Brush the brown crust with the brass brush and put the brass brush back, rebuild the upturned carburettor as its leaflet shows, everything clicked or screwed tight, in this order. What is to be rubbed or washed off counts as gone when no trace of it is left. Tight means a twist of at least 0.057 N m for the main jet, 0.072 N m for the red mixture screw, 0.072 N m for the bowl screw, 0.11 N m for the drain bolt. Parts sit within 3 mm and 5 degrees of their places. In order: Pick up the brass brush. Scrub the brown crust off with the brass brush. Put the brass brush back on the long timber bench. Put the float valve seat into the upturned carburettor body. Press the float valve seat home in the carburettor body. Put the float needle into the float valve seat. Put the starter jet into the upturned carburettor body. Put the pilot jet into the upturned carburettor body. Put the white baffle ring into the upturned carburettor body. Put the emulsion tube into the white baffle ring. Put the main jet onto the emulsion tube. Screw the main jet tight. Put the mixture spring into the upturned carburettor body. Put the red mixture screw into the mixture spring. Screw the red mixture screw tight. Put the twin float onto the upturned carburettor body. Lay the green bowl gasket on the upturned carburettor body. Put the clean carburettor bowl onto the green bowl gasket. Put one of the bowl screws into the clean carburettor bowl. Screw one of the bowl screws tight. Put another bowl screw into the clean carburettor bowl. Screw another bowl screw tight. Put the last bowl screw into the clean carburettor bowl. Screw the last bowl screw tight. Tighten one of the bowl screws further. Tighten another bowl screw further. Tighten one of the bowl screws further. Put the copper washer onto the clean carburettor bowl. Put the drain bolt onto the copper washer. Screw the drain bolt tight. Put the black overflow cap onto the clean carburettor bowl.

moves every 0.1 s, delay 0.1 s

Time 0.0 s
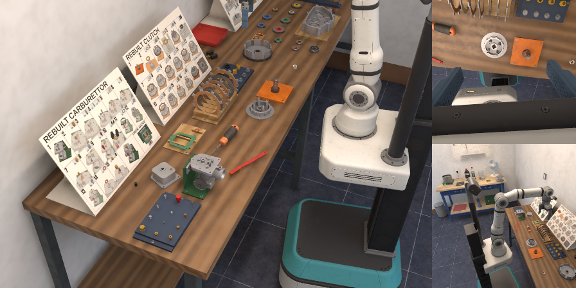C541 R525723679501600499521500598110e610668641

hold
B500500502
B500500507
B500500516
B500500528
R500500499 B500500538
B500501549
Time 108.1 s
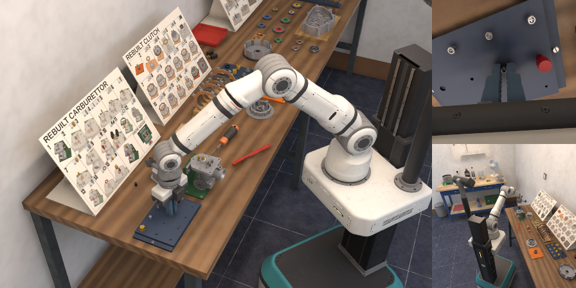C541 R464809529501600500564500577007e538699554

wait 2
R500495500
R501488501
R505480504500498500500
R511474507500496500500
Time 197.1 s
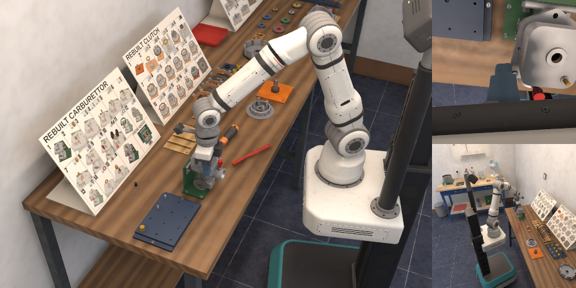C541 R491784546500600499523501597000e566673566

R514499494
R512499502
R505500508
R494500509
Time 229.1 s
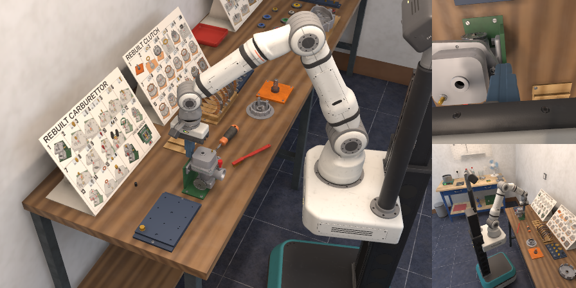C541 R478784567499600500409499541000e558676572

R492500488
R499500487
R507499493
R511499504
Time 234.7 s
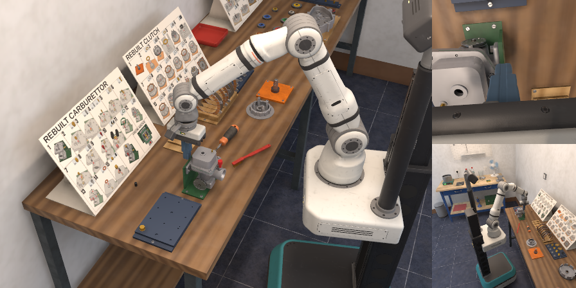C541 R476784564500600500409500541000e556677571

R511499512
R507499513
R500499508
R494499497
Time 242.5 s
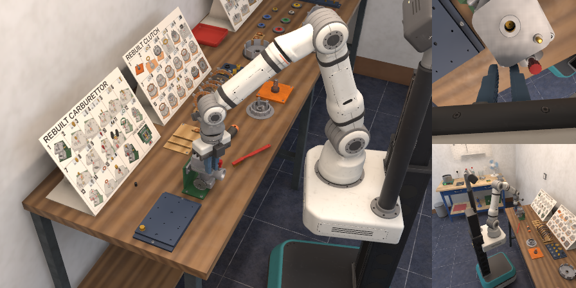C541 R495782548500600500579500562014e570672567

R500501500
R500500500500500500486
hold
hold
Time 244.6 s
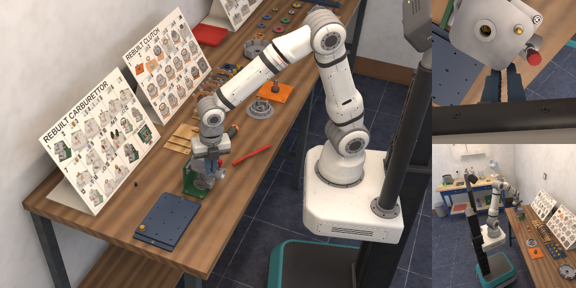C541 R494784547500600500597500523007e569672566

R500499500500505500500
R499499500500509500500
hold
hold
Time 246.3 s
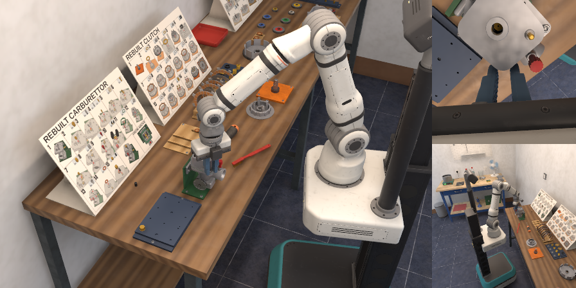C541 R495784547500600500589500546015e569672566

R500500501500487500500
R500500500500493501500
hold
hold
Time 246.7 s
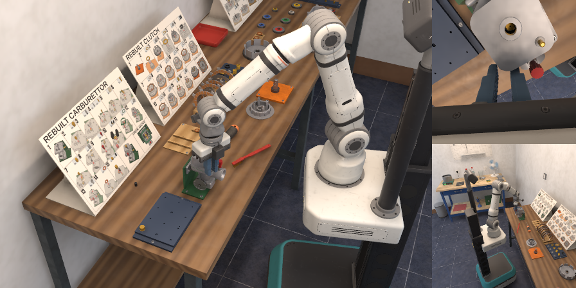C541 R495784548500600500579500562015e569672566

R500500500500500499485
hold
hold
hold
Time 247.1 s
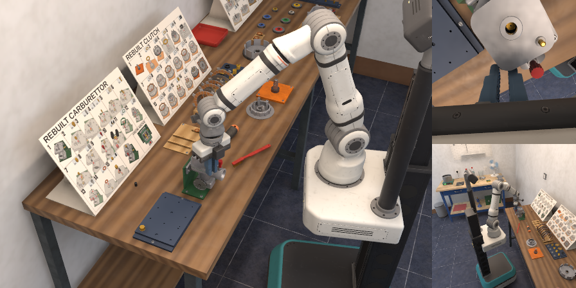C541 R495784548501600500578500562008e569672566

hold
hold
R499499500500505501500
R499499500500512501500
R499499499500518500500
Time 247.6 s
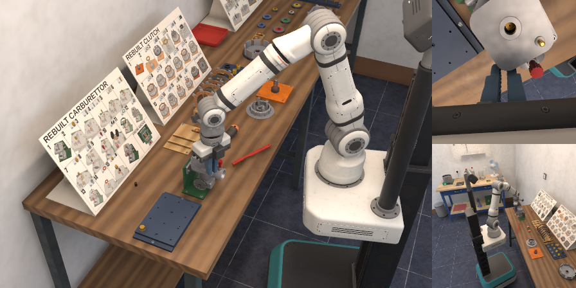C541 R495784548500600500580500560008e569672566

R499499499500520500500
R499499499500519500500
R499499500500517500500
R499499500500513500500
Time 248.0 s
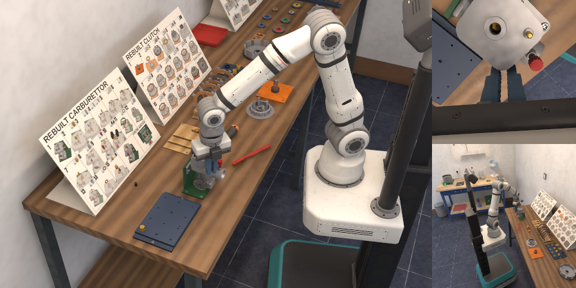C541 R495784547500600500593500537008e569672566

hold
hold
hold
R500499500500502501500
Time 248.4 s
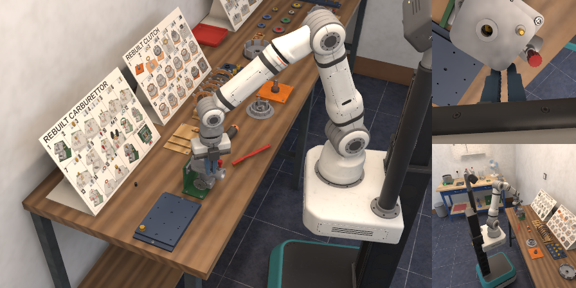C541 R495784547501600500597499526008e569672566

R500499500500504501500
hold
hold
R500500500500505500500
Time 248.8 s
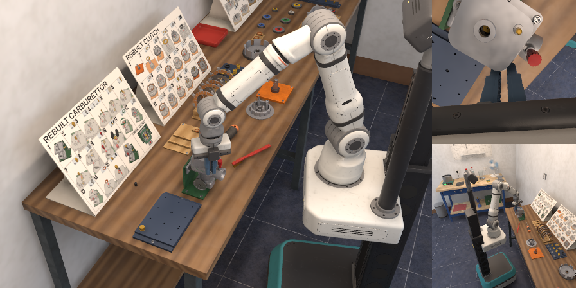C541 R494784547500600500597500523008e569672566

R499500500500509500500
R499500500500507500500
hold
hold
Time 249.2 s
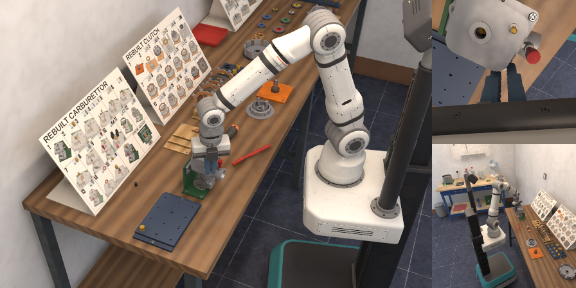C541 R494784547500600500599500515008e569672566

R500500500500500500510
R500500500500500500507
hold
hold
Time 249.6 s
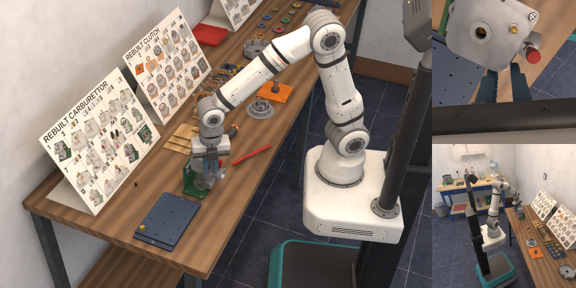C541 R494784547500600500599500514018e569672566

R500499500500499500500
R500499500500493500500
R501499500500486500500
R501500500500483500500
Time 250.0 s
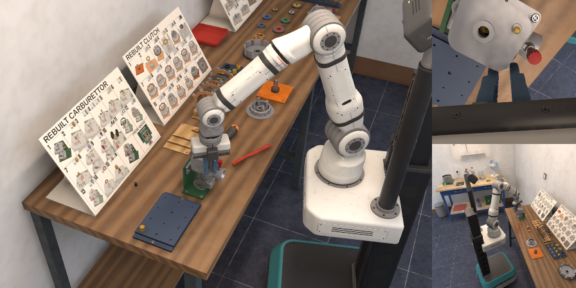C541 R494784547500600500598500521015e569672566

R501500500500482500500
R501500501500482500500
R501499501500482500500
R501499500500482500500
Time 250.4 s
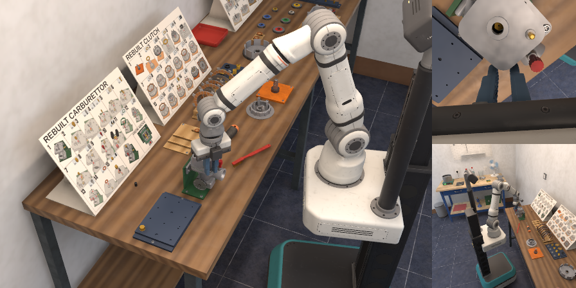C541 R495784548500600500589500546015e569672566

R501499500500484500500
R501500500500490500500
hold
R500500500
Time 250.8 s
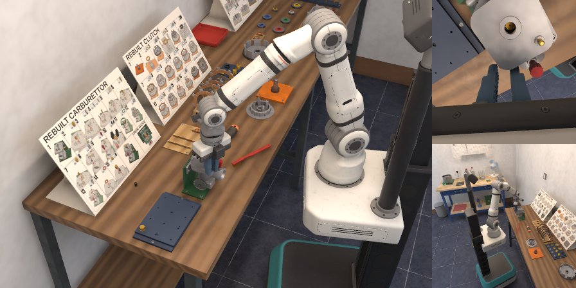C541 R495784548500600500579500562015e570672566

R500500500500500500485
hold
hold
hold
hold
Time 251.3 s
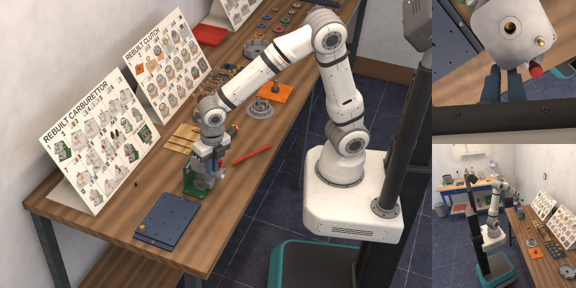C541 R495784548500600500579500562008e570672567

hold
R499500500500501500500
R499500500500508500500
R499500499500516500500
R499500499500519500500
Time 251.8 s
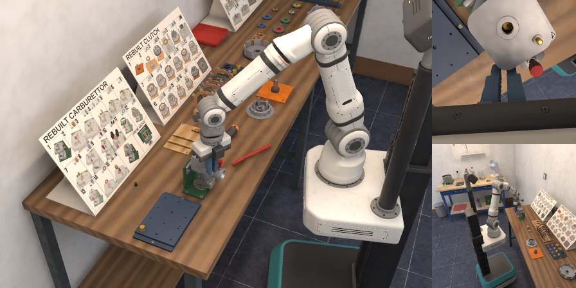C541 R495784548500600500583500556007e569672566

R499499499500519500500
R499499500500518500500
R499499500500516500500
R499499500500510501500
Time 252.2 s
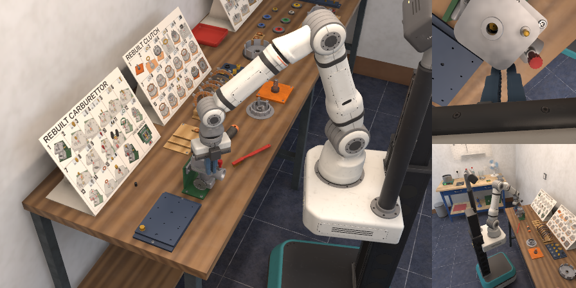C541 R495784547500600500595499532007e569672566

hold
hold
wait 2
R500500500499500500510
R500500500499500500507
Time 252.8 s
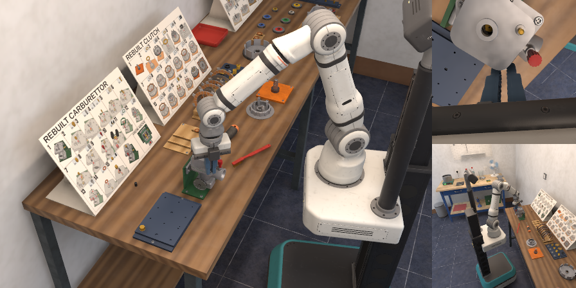C541 R494784547500600500597500526007e569672566

R500500500500500500500
hold
hold
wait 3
R500492500
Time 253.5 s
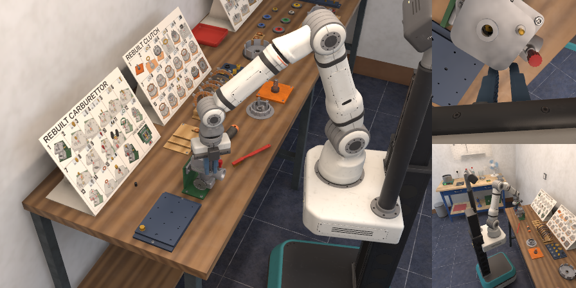C541 R494784547500600500597500526014e569672566

R500485500
R501478500
R501476500500498500500
R500480502500485500500
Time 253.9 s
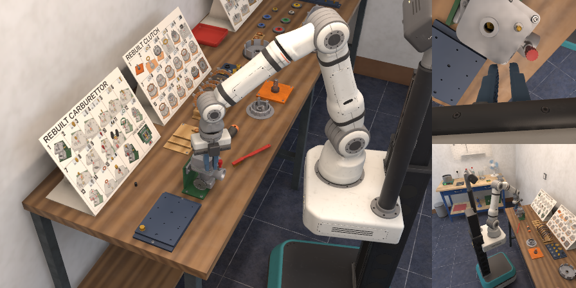C541 R495778547500600500597500526014e572671567

R502488504500472500500
R503493507500466500500
R505494510501465500500
R506495513501464500500
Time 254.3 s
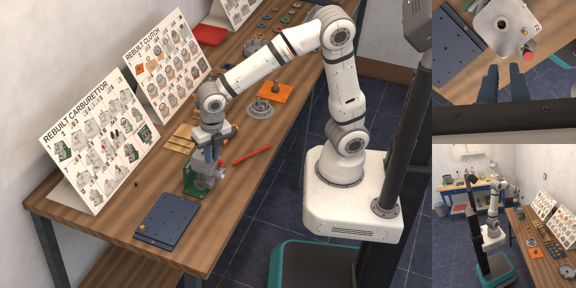C541 R495772549500600500583500556014e576670568

R507497514500464500500
R507498516500464500500
R507499517501465500500
R507501517501465500500
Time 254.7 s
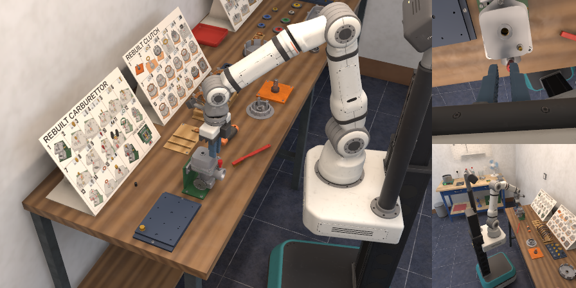C541 R498771555499600499543501590014e579669570

R507502516501464499500
R507503514501464499500
R506505512500464500500
R505506509500464500500
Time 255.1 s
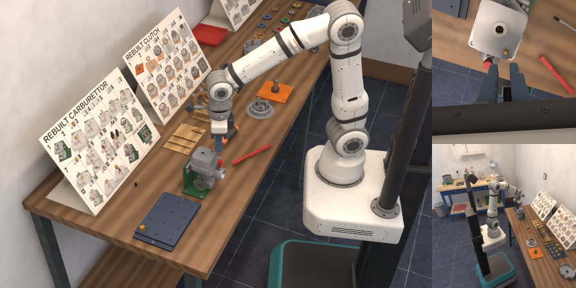C541 R501771561500600500493500600014e582668572

R503508507501467500500
R501515504501476500500
R501520501500487500500
R500520500500495500500
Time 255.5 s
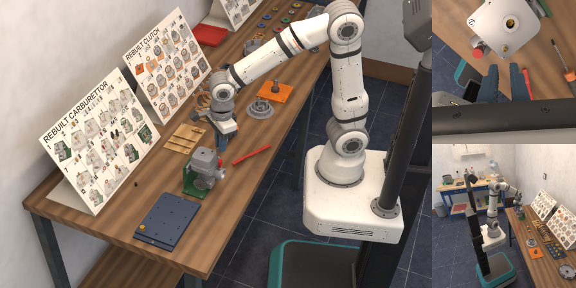C541 R502775565500600500450500586014e581668573

R500515500
R500511500
R500508500500500500486
hold
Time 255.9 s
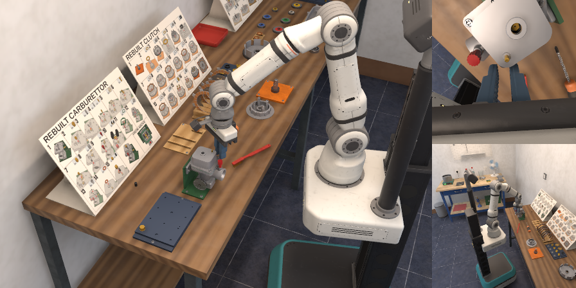C541 R502782565500600500446500584014e577669572

R500501500
hold
R501500500500502500500
R501500499500508500500
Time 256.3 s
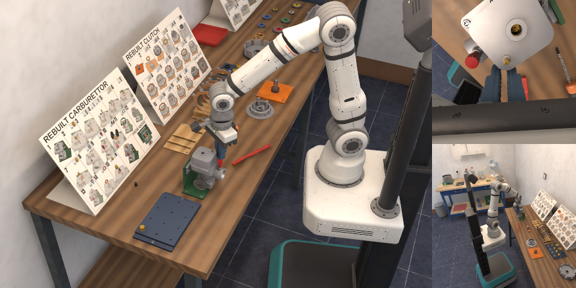C541 R502783565500600500446500584007e577669572

R501500499500515500500
R501500499500519500500
R501500499499520500500
R501500499499518500500
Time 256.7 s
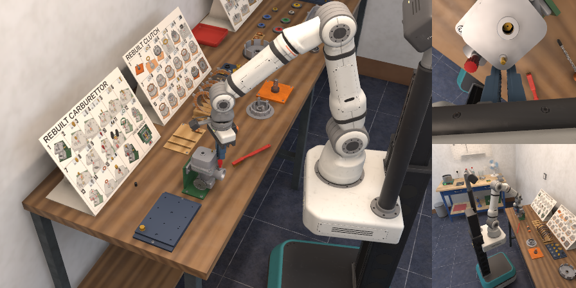C541 R502783564500600500462500592007e577669572

R501500499500515500500
R500500499500509500500
hold
R500500499500501499500
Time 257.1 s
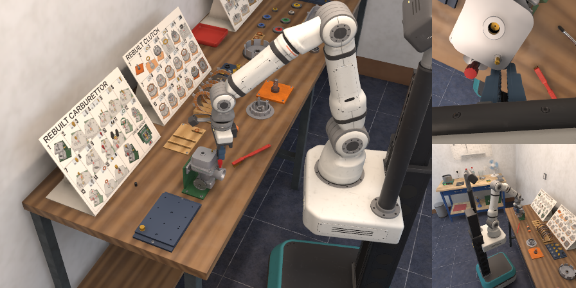C541 R502783564500600500482500598007e577669572

hold
hold
R500500499500502501500
R500500499500504501500
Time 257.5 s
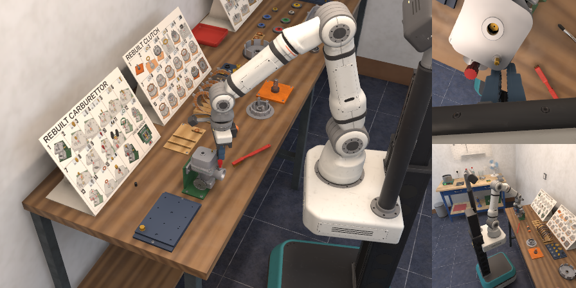C541 R502783564501600500483500599007e577670572

hold
hold
R500500499499501500510
R500500499499501500507
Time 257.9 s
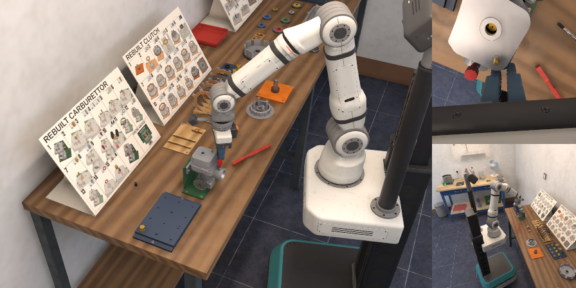C541 R502783564500600500486499599007e577669572

R500500499500500500500
hold
hold
hold
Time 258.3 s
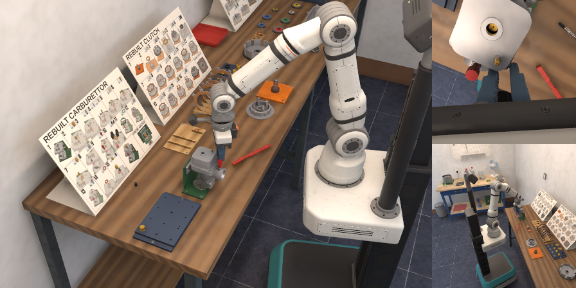C541 R502784564500600500487500599014e577669572

R500493500
R500485501
R501478501
R501476500500503500500
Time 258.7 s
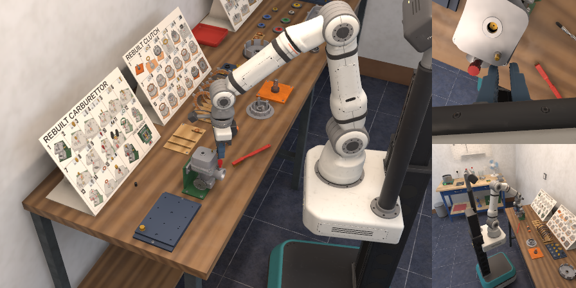C541 R502780564500600500487500599014e579669572

R499480497500515500500
R497487495500528501500
R495492491500535502500
R493494488500536502500
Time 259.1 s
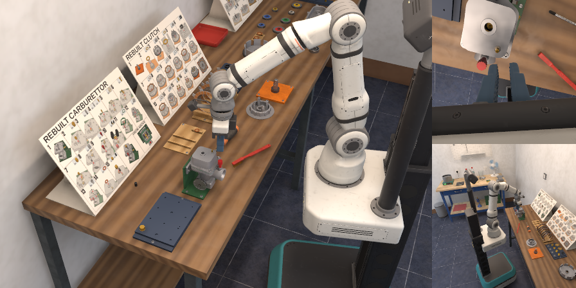C541 R502772563499600501514500599014e583668572

R492496484500536502500
R491498482500536501500
R491499482500536501500
R491501482501537501500
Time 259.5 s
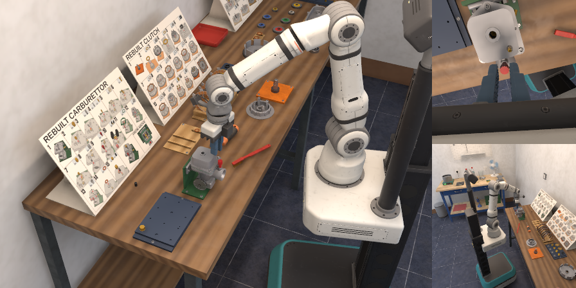C541 R498771556497600503562500578014e581668571

R491503483501537502500
R492505484501536501500
R494506488501536501500
R496509492501535501500
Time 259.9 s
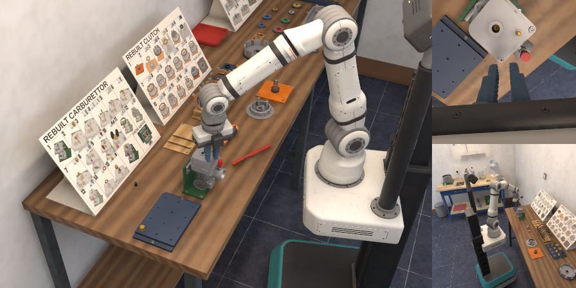C541 R495772549498600506593499536014e576670568

R498515496501525501500
R500521498500514500500
R500520499500506500500
R500515500
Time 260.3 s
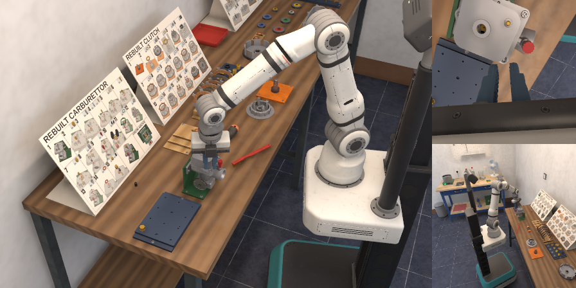C541 R494779547500600508600500505014e571672565

R501508500
hold
hold
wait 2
R500501501500507500500
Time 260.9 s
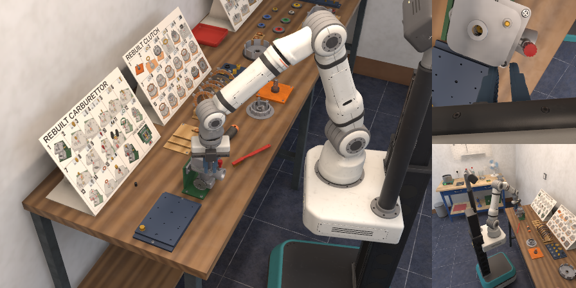C541 R494782547500600508600500505014e569672565

R499503501500512500500
R499504501500510500500
R500504500
hold
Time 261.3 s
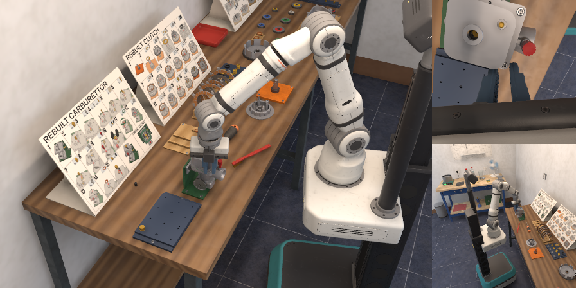C541 R494783547501600508600500493014e568673565

hold
R500500500500500500486
hold
hold
hold
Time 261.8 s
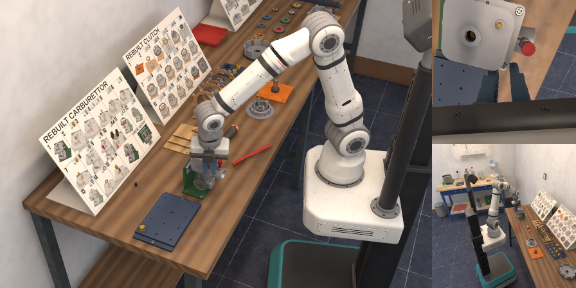C541 R494784547501600508600500492011e567673565

hold
hold
hold
R500500500500504500500
R500500500500508500500
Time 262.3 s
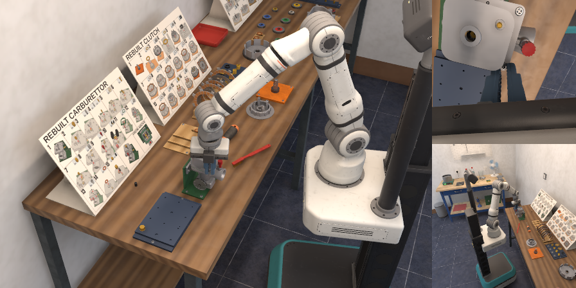C541 R494784547501600508600500492007e567673565

R499500500500511500500
R499500500500511500500
R500500500500507500500
hold
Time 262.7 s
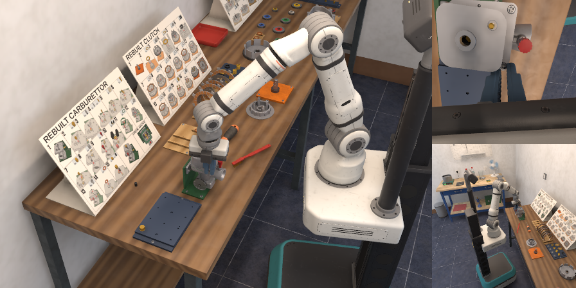C541 R494784547502600508597500478007e567673564

hold
R500500500500502500500
R500500500500504500500
R500500500500504500500
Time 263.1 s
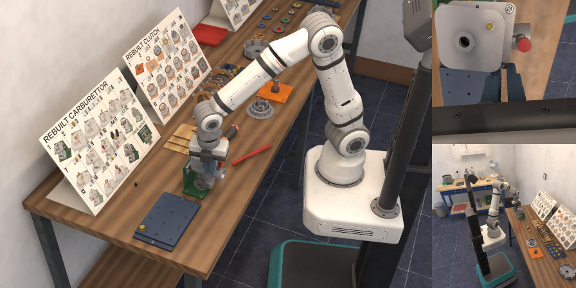C541 R494784547502600508597500475007e567673564

hold
hold
R500500500499502500500
R500500500499504500500
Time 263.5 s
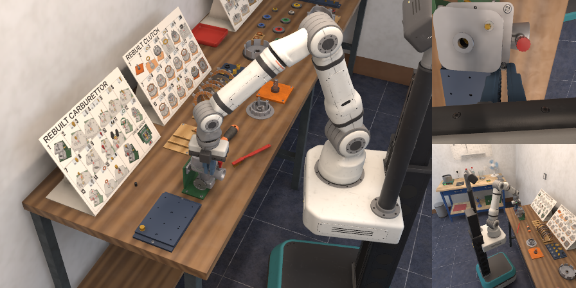C541 R494784547502600508596500473007e566673564

R500500500500504500500
hold
hold
R500500500500500500510
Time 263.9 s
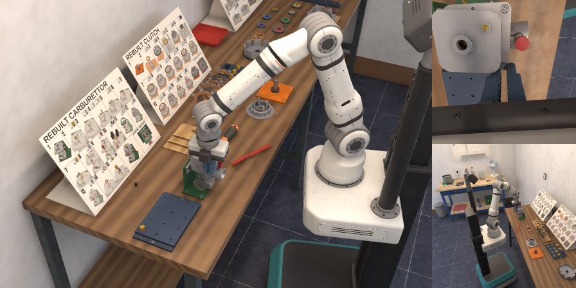C541 R494784547503600508595500469007e566673564

R500500500500500500507
hold
hold
R500499500500499500500
